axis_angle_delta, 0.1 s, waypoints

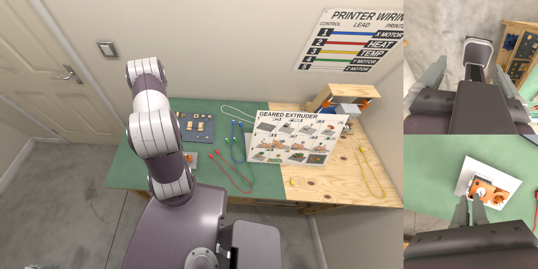R 154 -383 938, 0 0 -100, -78 -63 0, 12. L 388 145 1072, 0 0 -100, 0 -100 0, 94. Base. Head -79 58. Camera -46 -70 1712, 10 -52 -85, -98 -18 0

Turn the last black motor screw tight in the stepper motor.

right position: 0.0 0.0 0.4; rotation: 0.01 0.01 1.00 6.8
left position: 0.0 0.0 0.0; rotation: -0.82 -0.57 -0.04 0.1
base: 0.0 0.0 0.0
